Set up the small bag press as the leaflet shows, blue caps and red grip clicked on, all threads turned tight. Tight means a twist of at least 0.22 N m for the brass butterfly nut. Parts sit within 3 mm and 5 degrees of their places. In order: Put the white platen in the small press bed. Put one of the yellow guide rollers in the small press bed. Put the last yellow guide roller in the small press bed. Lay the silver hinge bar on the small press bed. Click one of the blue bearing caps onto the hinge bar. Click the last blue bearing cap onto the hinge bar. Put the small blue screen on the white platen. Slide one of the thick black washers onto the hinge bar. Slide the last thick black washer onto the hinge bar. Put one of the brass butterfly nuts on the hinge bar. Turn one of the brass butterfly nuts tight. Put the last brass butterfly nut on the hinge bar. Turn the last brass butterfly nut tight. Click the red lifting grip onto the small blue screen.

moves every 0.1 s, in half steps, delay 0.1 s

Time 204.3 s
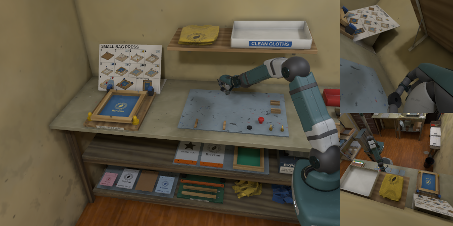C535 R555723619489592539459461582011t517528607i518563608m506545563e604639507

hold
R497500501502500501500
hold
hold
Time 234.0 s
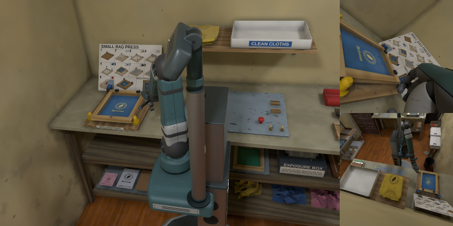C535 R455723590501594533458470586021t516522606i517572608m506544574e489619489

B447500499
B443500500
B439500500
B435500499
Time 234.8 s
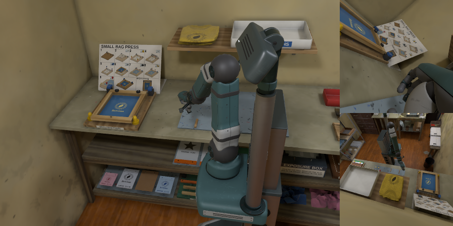C535 R505722579501594533458470586021t516522606i517572608m506544574e538619478

B424500499
B424500499
B424500499
B425500499
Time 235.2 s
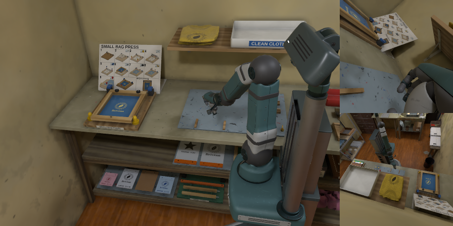C535 R536722572501594533458470586021t516522606i517572608m506544574e569619471

B426500499
B428500499
B430500499
B433500499
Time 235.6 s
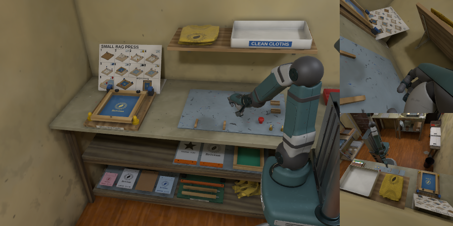C535 R566722565501594533459470586021t516522606i517572608m506544574e599619464

B437500499
B440500500
B445500500
B450500500
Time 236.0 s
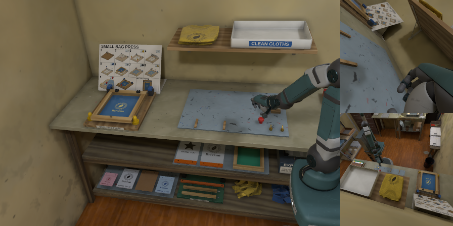C535 R593722559501594533459470586021t516522606i517572608m506544574e626619458

B455500499
B460500499
B466500499
B472500500
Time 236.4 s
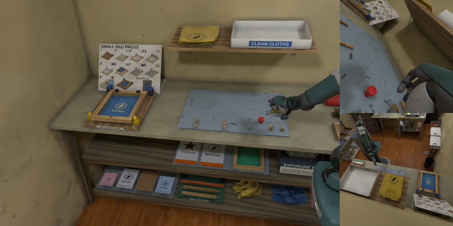C535 R612722555501594533459470586021t516522606i517572608m506544574e645619454

B478500500
B484500500
B491500500
hold
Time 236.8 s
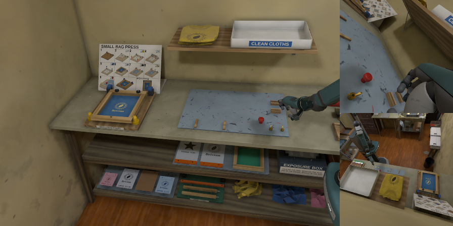C535 R622722553501594533459470586021t516522606i517572608m506544574e654619451

hold
hold
hold
R499516502493498496500
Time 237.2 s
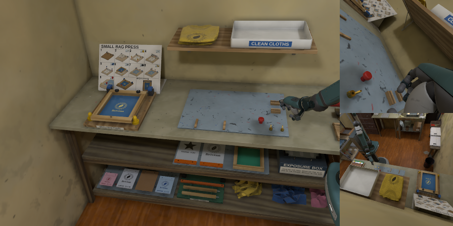C535 R622722552502594533459470586021t516522606i517572608m506544574e655619451

R495532504485498494500
R495546506480498492500
R495550506478496491500
R495548506478496491500
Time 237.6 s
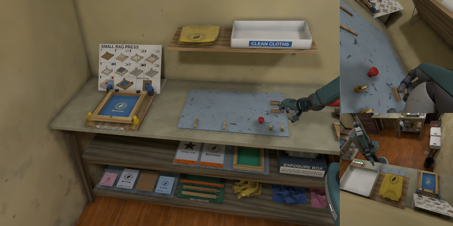C535 R622728553505597525457480588021t516522606i517572608m506544574e653620457

R495542506481496493500
R495532504485498494500
R496524503488498496500
R497512501
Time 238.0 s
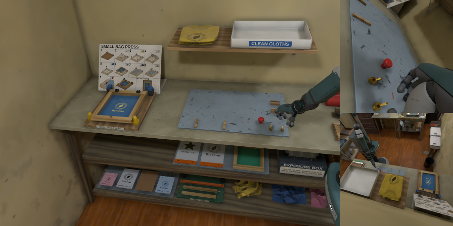C535 R621737554510599511454495589021t516522606i517572608m506544574e650621467

R500504500
R500500500500500500500
hold
R500502500
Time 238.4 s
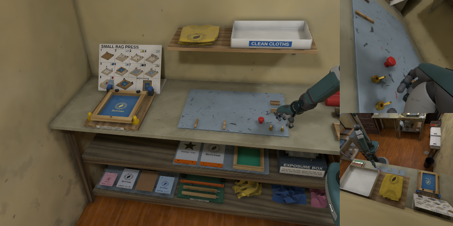C535 R621739554511599509454497589021t516522606i517572608m506544574e649622469

R500516500
R500530500
R500540500
R503542499
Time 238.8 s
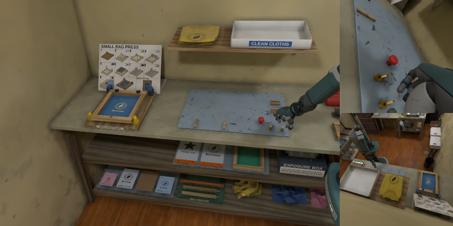C535 R621742554511599509454498589021t516522606i517572608m506544574e649623472

R503534499
R500526500
hold
hold
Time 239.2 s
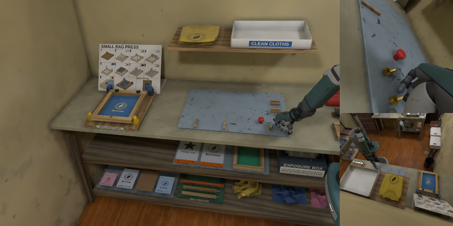C535 R621749554511599509454497589021t516522606i517572608m506544574e647625478

R501504498
Rm500499501
Rm500499502
hold
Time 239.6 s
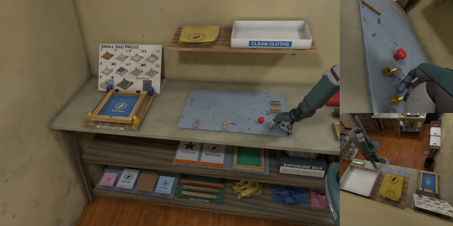C535 R621750554511599509454497589021t516522606i517572608m506544573e647625478

Rt501505500i501495500
Rm500500501
Ri501495500
Ri500495500
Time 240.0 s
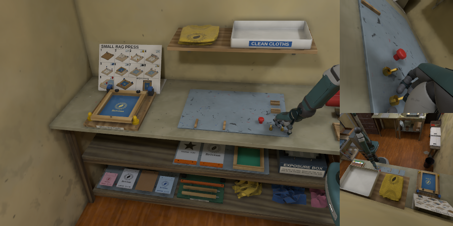C535 R621749554511599509454497589016t517525606i518568608m506543574e647625478

Rt500501500i500495500
Rt500501500i500495500
Rt500503500i500495500
Rt500504500i500495500
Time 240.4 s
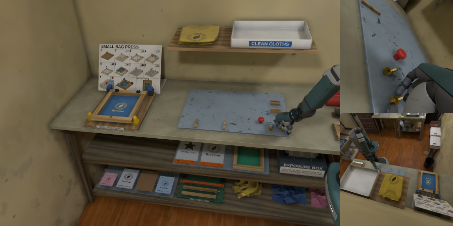C535 R621749554511599509454497589010t517528606i518563608m507543574e647625478

Rt500504500i500495500
Rt500504500i500499500
Rt500500499i500499499
Rt501501499i501497498m500500499
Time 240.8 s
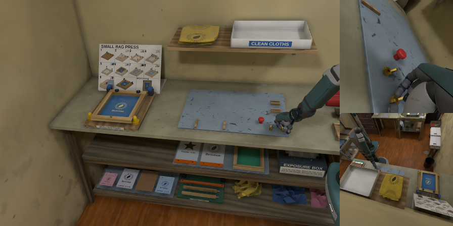C535 R621749554511599509454497589005t517531607i518559609m507543574e647625478

Rt501503498i501494497m500500497
Rt501505498i501494497m500500497
R499500497t500505498i501493497m500500497
R499482497502500501500t500505498m500500497
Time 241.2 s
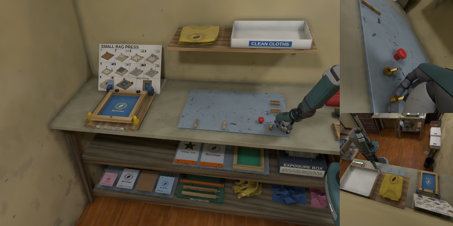C535 R621750554511599509454497589004t518532606i518558608m507543571e647625478

R500460500508500502500m500500497
R497434505518500505500m500500497
R489420517525498508500
R473428547523498507500m500500497
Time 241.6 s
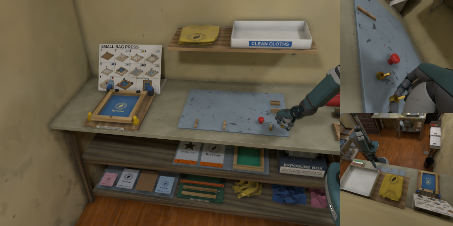C535 R621742554509598515454491588003t518533606i518558608m507544567e649622471

R459444575517498506500
R450458591511498506500
R447462594509496505500m500501498
R445464593511496506500
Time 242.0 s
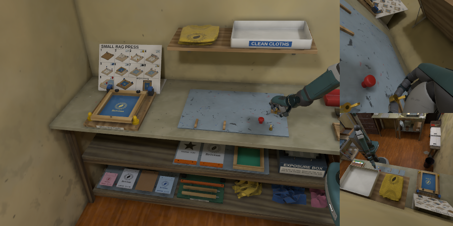C535 R613729568504596527453478586003t518533606i518558608m507544565e648623472

R442470594511498506500
R440482595511498506500
R438492594511496506500
R440500590511496506500
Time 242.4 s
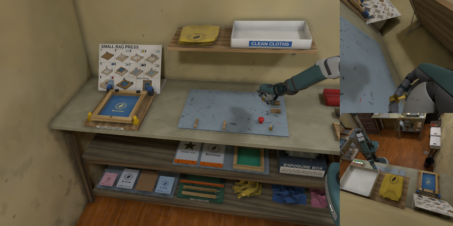C535 R602723588500594534452470583004t518533606i518558608m507545563e643627483

R444502582511498506500
R453502570508498506500
R458500559508498506500
R467500546
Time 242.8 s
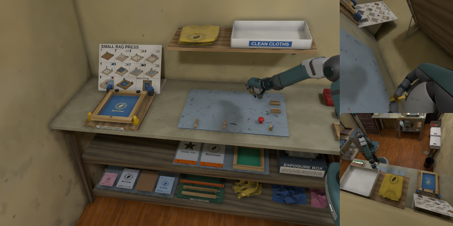C535 R590723606496592539452464580004t518533606i518558608m507545563e637636496

R476502533505498503500
R487502516
R495500504
hold
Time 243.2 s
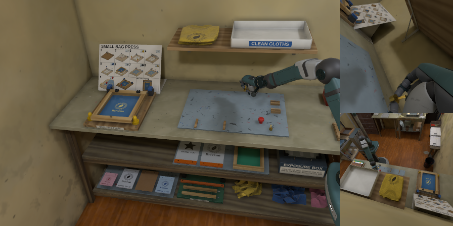C535 R585723614494591542452461578004t518533606i518558608m507545563e634640501

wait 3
R502500501
R502500501500500500500
hold
hold
B502500500
B507500500
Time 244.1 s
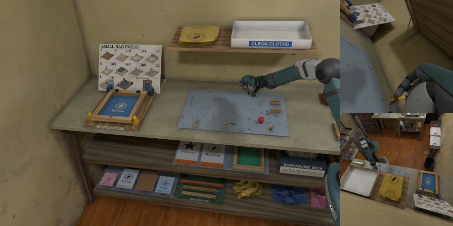C535 R585723614494590542452460578004t518533606i518558608m507545563e634640501

R500500500 B514500500
B522500500
B529500500
B536500501
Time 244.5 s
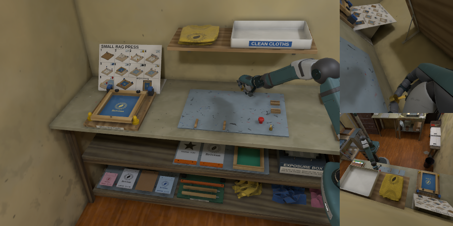C535 R580723615494590542452460578004t518533606i518558608m507545563e629640502

B543500501
B549500501
B555500501
B560500501
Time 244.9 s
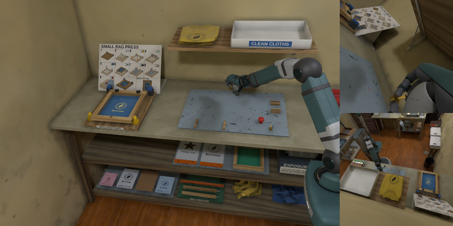C535 R563723619494590542452460578004t518533606i518558608m507545563e612640506

B564500501
B568500501
B571500501
B573500501
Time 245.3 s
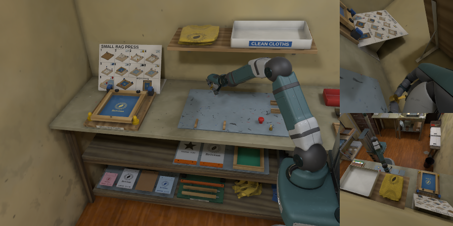C535 R537723624494590542452460578004t518533606i518558608m507545563e586640512

B574500501
B574500501
B575500501
B574500501
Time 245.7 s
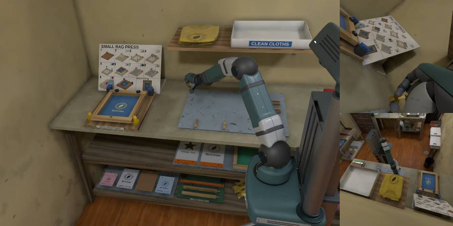C535 R506723631494590542451460578004t518533606i518558608m507545563e556640519

B572500501
B569500501
B566500501
B562500501
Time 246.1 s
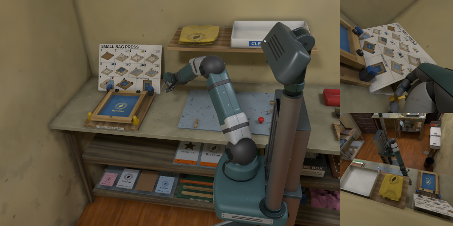C535 R476723638494590542451460578004t518533606i518558608m507545563e526640526

B557500501
B551500501
B546500500
B540500500
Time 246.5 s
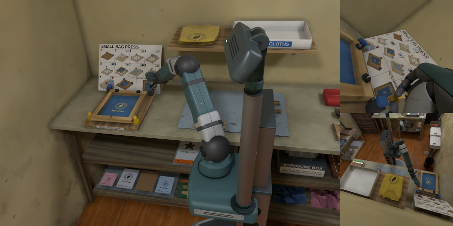C535 R452723643494590542451460578004t518533606i518558608m507545563e502640531

B533500500
B525500501
B518500500
B510500500
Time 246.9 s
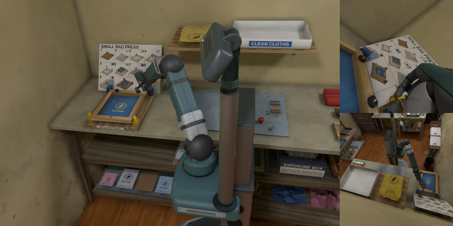C535 R438723646494590542451460578004t518533606i518558608m507545563e488640534

hold
hold
hold
hold
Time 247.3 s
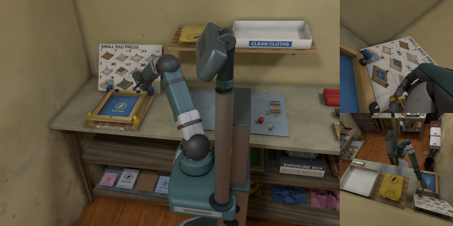C535 R435723647494590542451460578004t518533606i518558608m507545563e486640535

R497504505493500496500
R496506512484500492500
R494512520477500488500
R493512523472500488500t499504497
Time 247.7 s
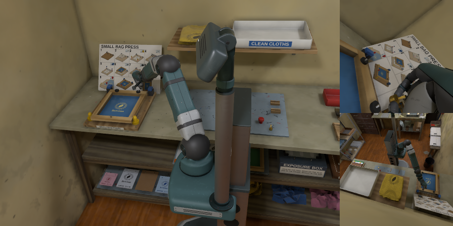C535 R435724648496593537450466579004t518533606i518558608m507545563e485642536

R492514520471500487500
R493516519472500488500
R494522515479498489500
R495526513484498492500
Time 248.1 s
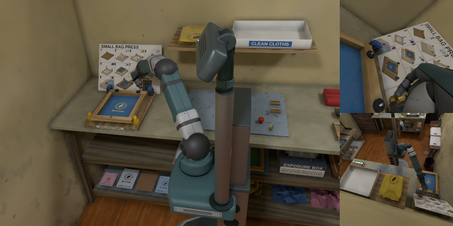C535 R434727651505598518448487584004t517533606i518558608m507545563e482649543

R496528507491500495500
R498524504
R500516500
R500504500500500500500
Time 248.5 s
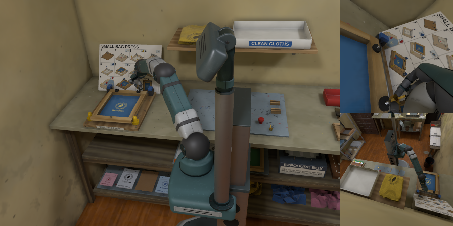C535 R433733653509599510447496585004t517533606i518558608m507545563e480655547

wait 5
R498500499
hold
hold
hold
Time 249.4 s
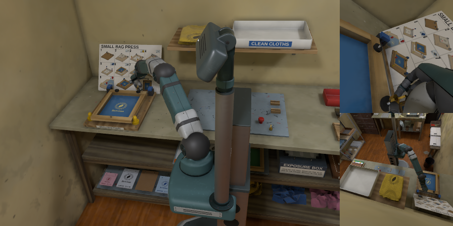C535 R433733653509599510447496585004t517533606i518558608m507545563e480656547

R500502500
R500504500
R502504501499502502500
R503504499
R501506498
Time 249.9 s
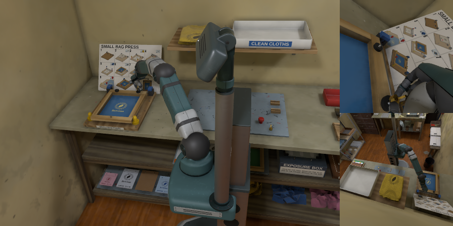C535 R433734653508599510448496585004t517533606i518558608m507545563e480656547

R500506500
R500506500
R500504500
hold
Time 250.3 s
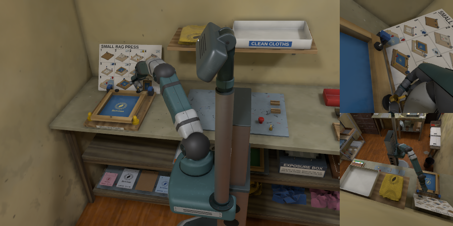C535 R433735653508599510448496585004t517533606i518559608m507545563e480656548

R500504500
hold
hold
R500498500
R500494500
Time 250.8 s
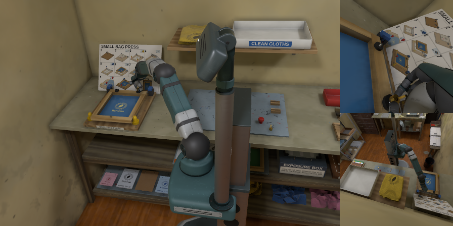C535 R433735653508599510448496585004t517533606i518559608m507545563e480656548

R500494500
hold
R500498500
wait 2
R500500500501498498500
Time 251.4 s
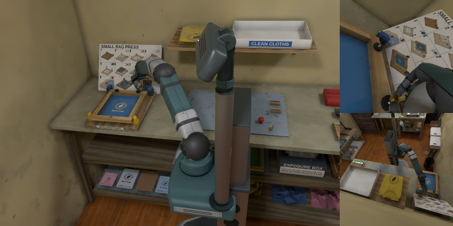C535 R433734653508599510448496585004t517533606i518559608m507545563e480656547

hold
R499500502501498498500
hold
R500504500
